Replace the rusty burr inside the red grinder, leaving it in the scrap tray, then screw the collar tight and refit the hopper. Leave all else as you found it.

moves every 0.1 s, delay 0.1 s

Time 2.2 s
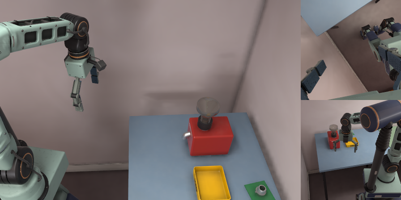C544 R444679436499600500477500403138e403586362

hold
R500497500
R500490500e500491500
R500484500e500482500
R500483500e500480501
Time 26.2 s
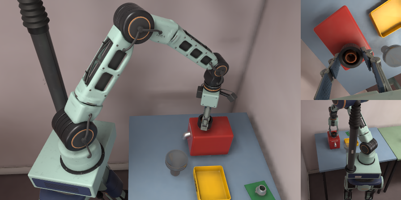C544 R557721444500600499484499401057e489599422

R499498501500447500500
R499498501500447500500
R499498501500447500500
R499498501500447500500e504499489
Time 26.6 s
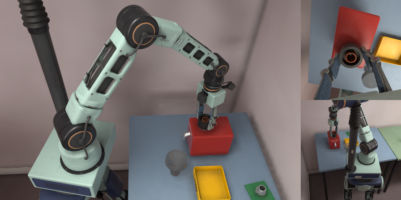C544 R557721444500600500559500420057e492598416

R499498501500447500500
R499498500500446500500
R499498500500447500500
R499498500499447500500
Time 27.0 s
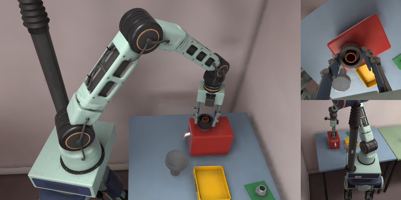C544 R557721444500600500599500487057e494598411

R499498500499447500500
R499498500500447500500
R499498500500447500500
R499498500500447500500
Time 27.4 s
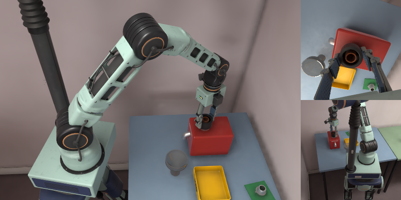C544 R556721444500600500578500562057e497599405

R500498500500447500500
R500498500500446500500
R500498500499447500500e505503489
R500498500499449500500
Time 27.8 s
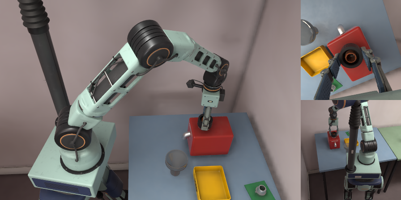C544 R556721444500600500509500600057e500600398

R500498500499465500500
hold
hold
hold
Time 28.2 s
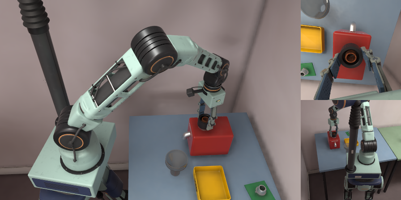C544 R556721444500600500459499591057e502602395

R500500500500500500500
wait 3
R500500500500500500510
hold
hold
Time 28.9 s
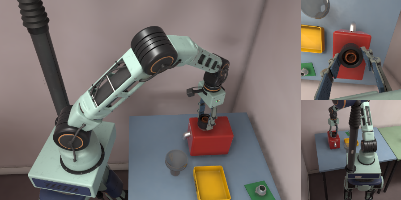C544 R556721444500600501459499591058e502602395

hold
R499500500500505500500
R499499500499524500500
R500498500499543500500
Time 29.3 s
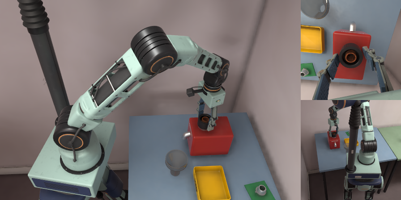C544 R556721444500600501462499592068e502602395

R500498500500551500500
R500499500501553500500
R500500500500553500500
R500501500500552500500
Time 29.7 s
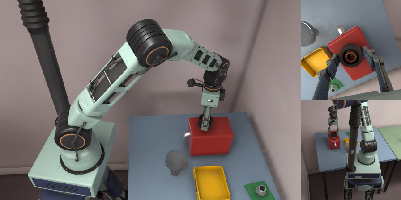C544 R556721444500600500532500595068e499600400

R500500501500552500500
R499500500500553500500
R500500500500553500500
R500500500500553500500e492498516
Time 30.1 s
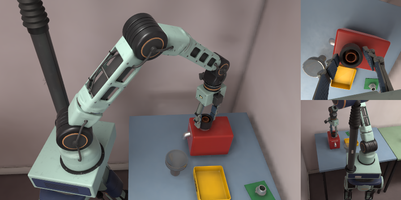C544 R556721444500600500590500543068e496598406

R500500500500553500500
R500500501500553500500
R500500500500553500500
R500500500500552500500
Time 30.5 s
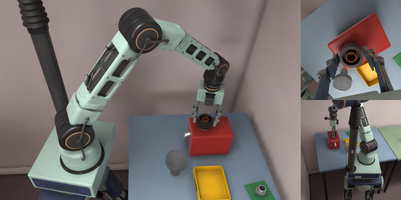C544 R556721444500600500594500465068e493598412

R500500500500552500500
R500500500500553500500
R500500500500553500500
R499501500500553500500
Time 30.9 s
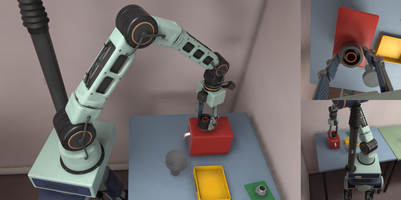C544 R557721444500600500540500408068e491598418

R500501500500553500500e493502516
R500500500500552500500
R500500501500553500500
R500501500500553500500
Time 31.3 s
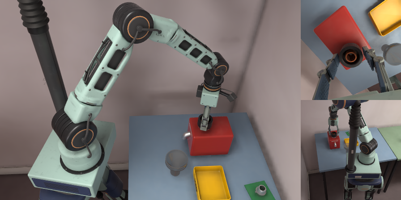C544 R557721444500600500462500408068e488599424

R500500500500553500500
R500500500500552500500
R500500500500553500500e493506517
R500501500500553500500
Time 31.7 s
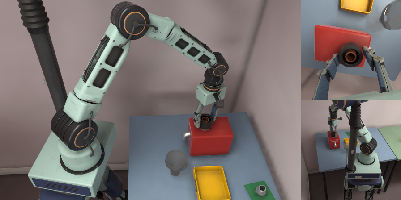C544 R557721444500600500407500463068e486600430

R500501501500553500500
R499501500500553500500
R500500500500553500500
R500500500500552500500
